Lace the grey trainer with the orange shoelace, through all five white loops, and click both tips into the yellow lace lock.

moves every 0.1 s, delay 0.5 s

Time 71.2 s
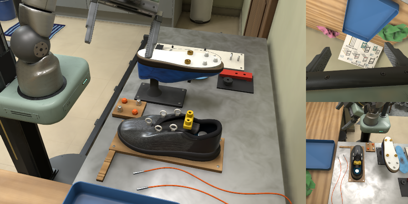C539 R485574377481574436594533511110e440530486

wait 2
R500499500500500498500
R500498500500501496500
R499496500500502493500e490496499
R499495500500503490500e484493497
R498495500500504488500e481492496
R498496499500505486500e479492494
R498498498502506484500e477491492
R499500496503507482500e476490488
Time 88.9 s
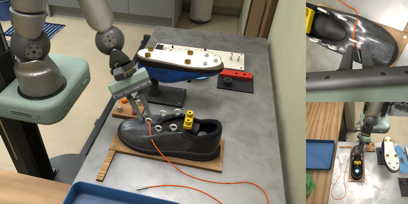C539 R497643404540584463409533476016e431523461

R501503501501500500484
hold
hold
hold
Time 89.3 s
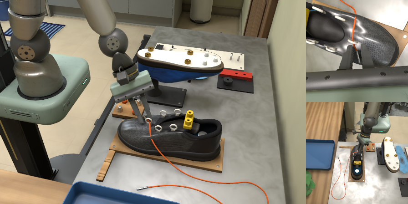C539 R498645403536588468407530478016e430523453

R501500501
R501495504
R502487507500499500500
R504480510
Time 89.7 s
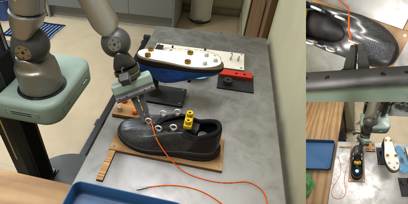C539 R498645403534589469407528478004e430523451

R505478511499495501500
R505481509497485503500
R504484506495477505500
R505483505495472506500
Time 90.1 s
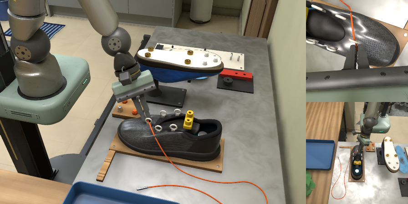C539 R498645404534589469407528478004e429522451

R506481506495470506500
R507481506494470506500
R507483506494470506500
R506486506494470506500
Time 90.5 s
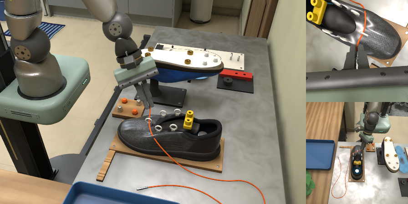C539 R500636408536589471409526467004e420521453

R506489505494469506500
R506492505494470506500
R505496504493471505500
R505499504491471504500
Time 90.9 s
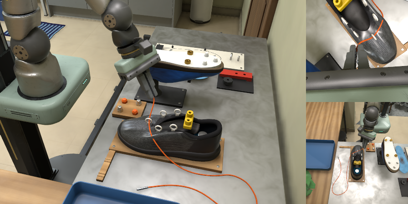C539 R502628411538590480430514430004e415520453

R505501503489471503500
R505503503488471503500
R505505503489471503500
R505507503489471503500
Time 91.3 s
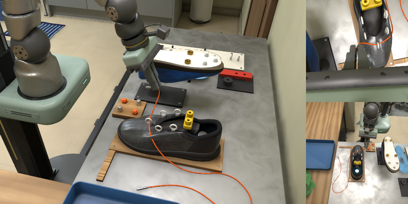C539 R505623413537592489467502406004e415520453

R505508502489471502500
R505510502488471502500
R505511502488472503500
R505511503489472503500
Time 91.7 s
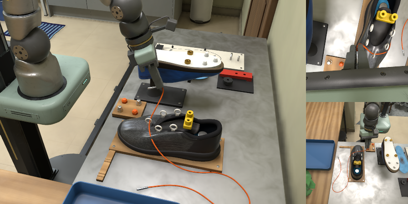C539 R507623414536593491505488401004e417520453

R505510502489472502500
R504510501489472502500
R503509501490475502500
R502508501492479502500
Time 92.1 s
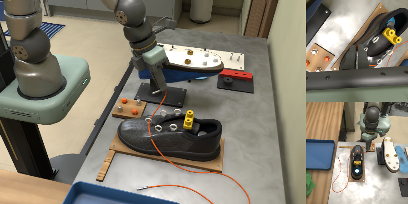C539 R510627416537593491552472420004e420521452

R502509500494485502500
R502514499497493501500
R501519498
R500517496
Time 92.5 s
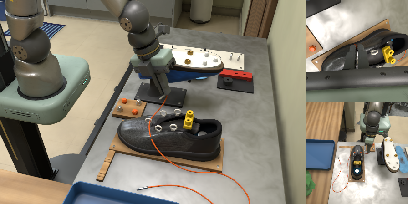C539 R512631416537593491581463455004e424521451

R499512497500500500500
hold
R500501499
hold
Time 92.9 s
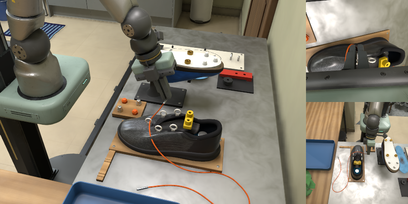C539 R513636417536593491590463478004e428522449

R500500500
hold
R500500499
R500499495
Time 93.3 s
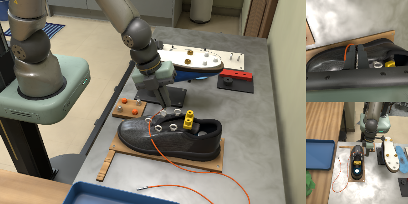C539 R512641415536593491590463478004e432524447

R499498492
R497498491
R496499491
R496499490
R497499491
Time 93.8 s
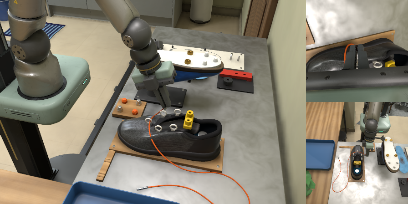C539 R512641415536593491590463478004e432524447

R498500493
R499501496
R499501498
R499500499500500500510
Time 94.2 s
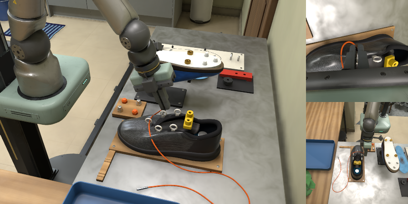C539 R511641411536593491590463478004e431524445

R500500500
hold
hold
R499498500
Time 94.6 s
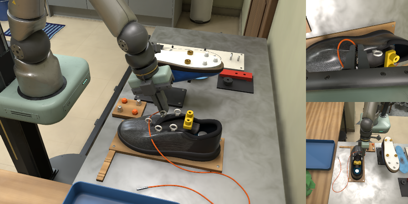C539 R511641408536593491590463478004e431524444

R498494501
R496491500
R494489496
R494491491500500500512
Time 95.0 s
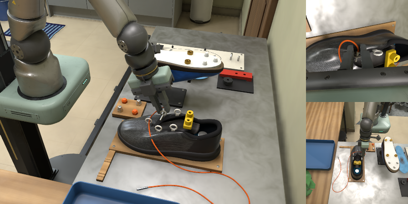C539 R510641408536593491590463478014e431524444

R495496486
R497501485
R500505490
R502506496
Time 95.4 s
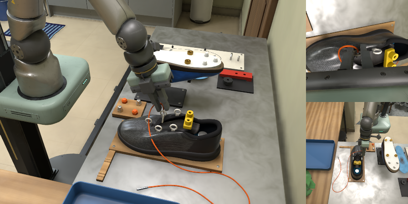C539 R510638408536593491590463478014e429523445

R501504499
hold
hold
hold
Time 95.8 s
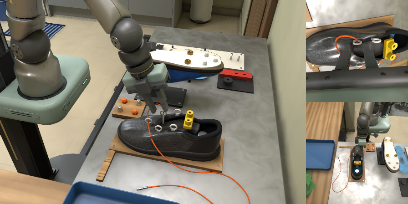C539 R507636403536593491590463478026e427523444

R502504500
R504508499
R505510498
R503509499
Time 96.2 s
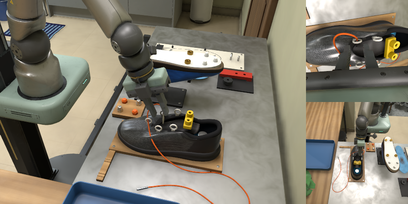C539 R508638402536593491590463478026e429523443

R502505500
hold
hold
R500500500500500500474
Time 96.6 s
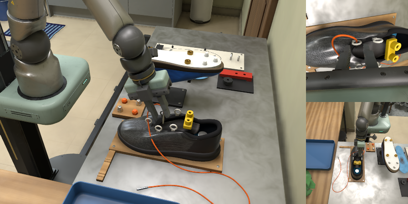C539 R509640402536593491590463478026e431524442

hold
hold
hold
R500500499
R500497495
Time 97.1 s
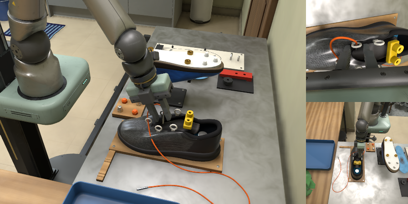C539 R510642402536593491590463478026e433525441

R500493490
R503487486
R505484485
R501494490
R496505496
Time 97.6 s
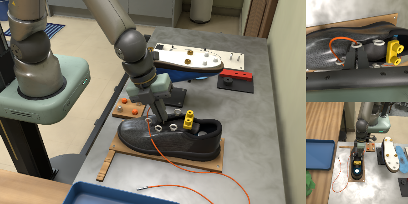C539 R510642402536593491590463478004e433525441

R494510500
R494510501
R497507501
R499503500500500500512
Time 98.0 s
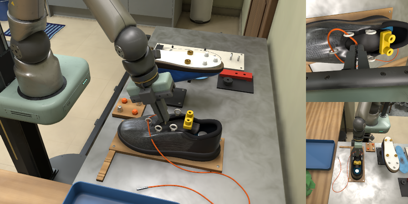C539 R511637396536593491590463478004e432525440

hold
hold
hold
hold
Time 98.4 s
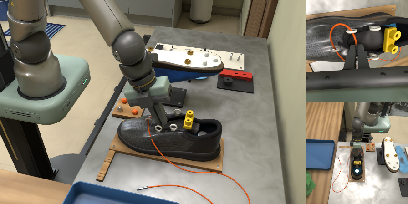C539 R509640395536593491590463478004e432525439

R500499503503499499500
R501499507507497498500
R502499511511496498500
R502499513513495497500
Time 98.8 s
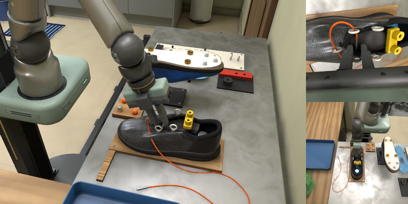C539 R508641395536593491590463478016e432525438

R502499511511495497500
R501499508508496498500
R501500505504498499500
hold
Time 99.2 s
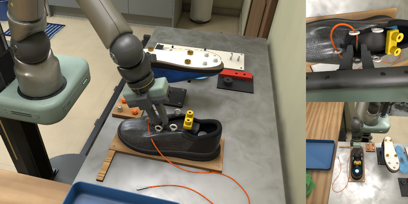C539 R508641396537593494590462478016e432525437

hold
hold
R501502499502499499500
R502504499503499499500
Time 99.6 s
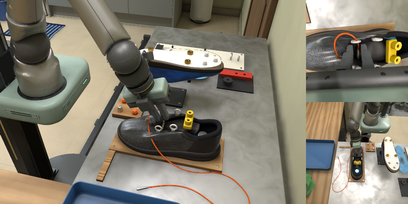C539 R509640401541590514590463478016e431526432

R503505499503499499500
R503504500503499499500
R502502499
hold
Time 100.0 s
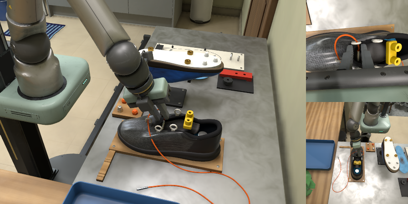C539 R509641402541590515590463478016e431526432

hold
R500501500500500500484
hold
hold
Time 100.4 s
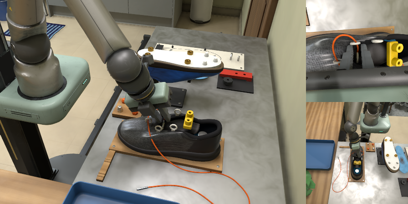C539 R510642401542589520590462477016e432528428

hold
R500499500
R501498500498501501500
R502496499494502502500
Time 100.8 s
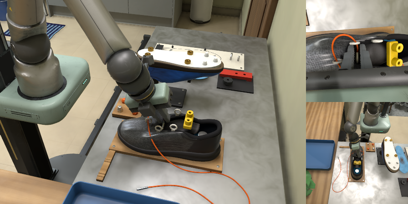C539 R511643401542589520590462477004e433528428

R503494499490504503500
R505491498487505503500
R507489497486506503500
R510488496486506503500
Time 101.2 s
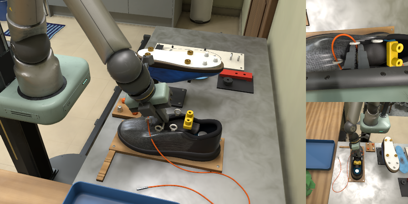C539 R511642401542589519590462477004e433528428

R514489494491504502500
R515491493
R510500494
R505505498
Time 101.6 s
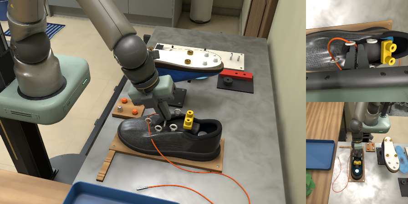C539 R512640401539592505590463478004e432526435

R501505499
R500502500
hold
hold
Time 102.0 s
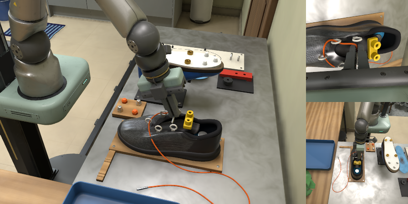C539 R517635398536593491590463477004e434525440

R499500496
R498500492
R497501490
R497501490
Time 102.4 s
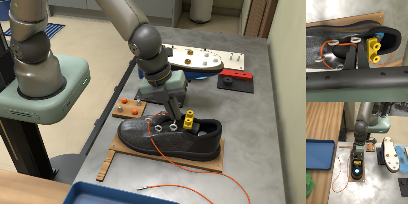C539 R518637398536593491590462477004e436526439

R498500490
R498500491
R498502493
R498502495
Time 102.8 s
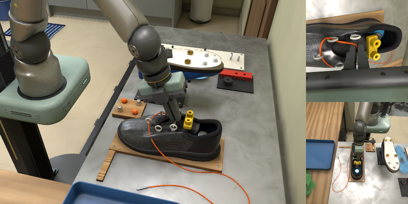C539 R518637396536593491590462477004e436526438

hold
R500500499500500500510
hold
hold
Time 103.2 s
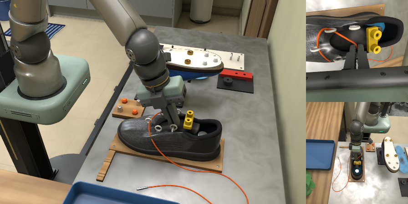C539 R517637391536593491590462477004e436527436

hold
hold
R498496501
R496492501
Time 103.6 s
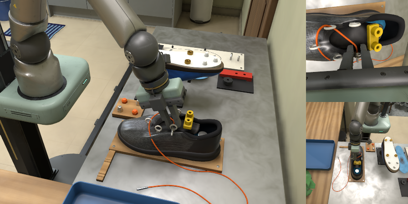C539 R517638391536593491590462477014e436527436

R494489498
R494488493500500500512
R493491486
R493495481
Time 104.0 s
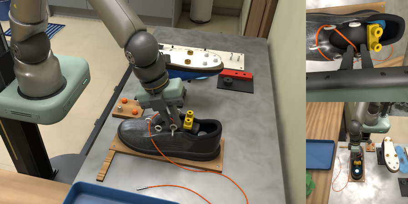C539 R517638391536593491590463477014e436527436

R499503488
R502507494
hold
hold
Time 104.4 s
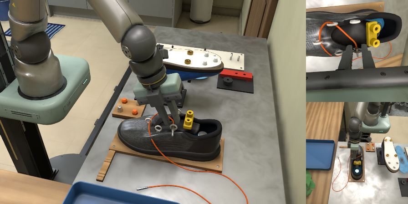C539 R514633389537593491590462477026e434526437

hold
hold
R501504500
R503508500
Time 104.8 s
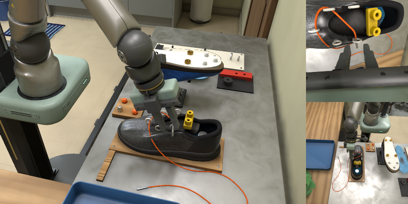C539 R514634384537593491590462477026e434527434

R504509499
R503507499
R501504499
R500502500
hold
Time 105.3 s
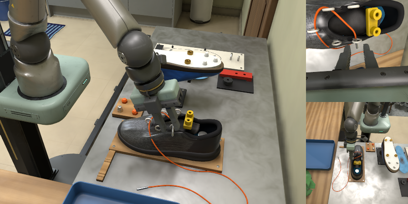C539 R514635384537593491590462477026e435527434

R500500500500500500474
hold
hold
hold
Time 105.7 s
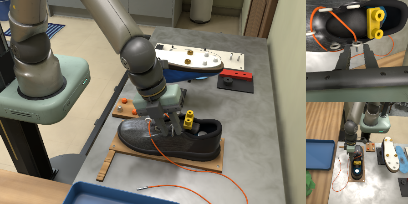C539 R515638384537593491590462477026e437528432

hold
R499501495
R498502490500500501500
R498504487501500502500
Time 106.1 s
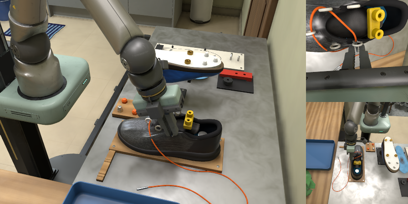C539 R515638384537593491590462477004e437528432

R499506488502499505500
R498509491505499509500
R498510495506499511500
R499509497505499510500
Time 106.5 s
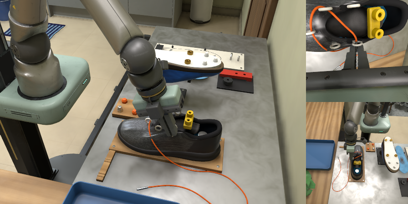C539 R515638383537593491590462477004e437528432

R499506498503500508500
hold
R499501500501500501518
hold
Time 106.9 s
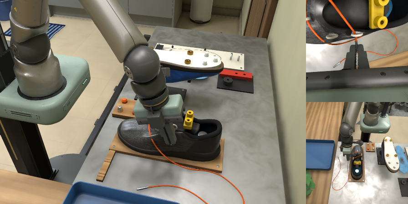C539 R514641378529596495593471477004e441531428

hold
hold
hold
R500499500499500503500
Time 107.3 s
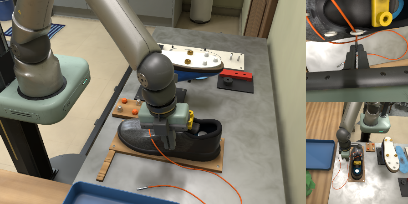C539 R513644378518598501596483476004e446534425

R500498501499500506500
R501497502500500508500
R500496501500500510500
R499497501499500510500
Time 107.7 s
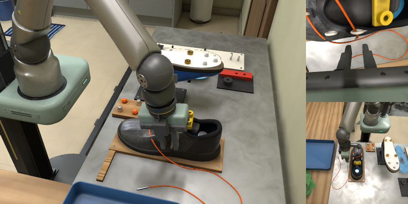C539 R513644377518598501596483476022e446535425

R500498501499500507500
hold
hold
hold
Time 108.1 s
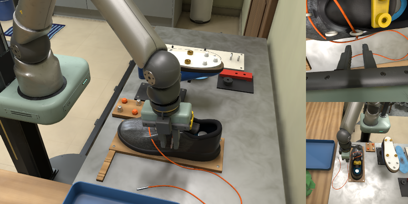C539 R513643378511599501597490476022e449535426

hold
R501503504500500500494
R503507507
R503507508500500499500
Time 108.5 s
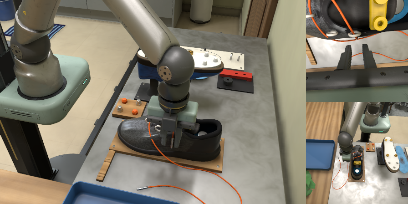C539 R513642378500600500597500476022e452537427

R502505506
R501502504
R501501501500500500484
hold
hold
